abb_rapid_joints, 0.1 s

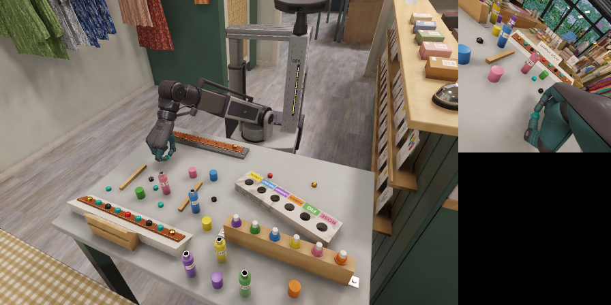R joints 18 123 134 8 -87 -11, 650 -153 16, 0 1 -100, 100 -9 0, 0, tips 18 34 104, 18 61 105, 7 34 78, -8 30 71, -17 31 63. Torso joints 240. Base. Camera 1221 309 581, -73 -29 -62, -34 94 -5
MoveAbsJ [18.0,123.1,134.2,8.0,-87.0,-10.6], vmax, fine, tool0;
g_MoveTo 0.0;
Set_thumb [17.7,34.4,103.7];
Set_index [18.4,61.3,104.6];
Set_middle [6.8,33.5,78.5];
Set_ring [-8.3,29.8,70.8];
Set_little [-17.4,31.3,63.0];
Set_torso [240.3];
Set_base [0.0,0.0,0.0];

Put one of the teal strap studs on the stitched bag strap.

MoveAbsJ [15.2,125.7,109.6,6.3,-89.3,-8.0], vmax, fine, tool0;
g_MoveTo 0.2;
Set_thumb [17.7,35.5,102.7];
Set_index [18.7,58.4,103.1];
Set_middle [6.7,33.4,78.3];
Set_ring [-8.5,29.5,69.8];
Set_little [-16.8,31.5,64.0];
Set_base [0.0,0.1,0.0];
